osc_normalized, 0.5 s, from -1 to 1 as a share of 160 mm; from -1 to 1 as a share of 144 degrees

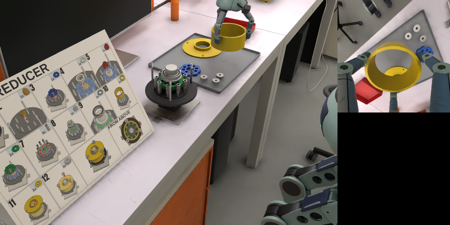R 420 -121 129, 0 0 -100, 93 38 0, 108, tips 0 -63 147, 54 31 147, -53 30 147. Base. Camera -3 918 657, 42 -67 -61, -85 -53 0

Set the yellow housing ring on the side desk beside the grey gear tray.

[-0.059, -0.456, -0.343, 0.000, 0.000, -0.013, -0.31, 0.000, 0.000, 0.000, 0.000, 0.000, 0.000, 0.006, 0.007, 0.002, 0.000, 0.000, 0.000]
